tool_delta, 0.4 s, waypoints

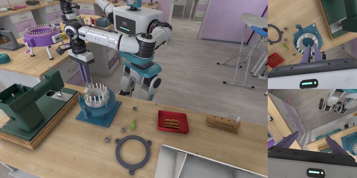R -447 382 1062, 0 100 0, 66 0 -75, 128. L -245 447 609, 1 100 1, -83 0 56, 15. Base. Camera 685, 1 64 77, 100 -2 0

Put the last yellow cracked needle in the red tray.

R500500500 L541495544500501553495 B500500500
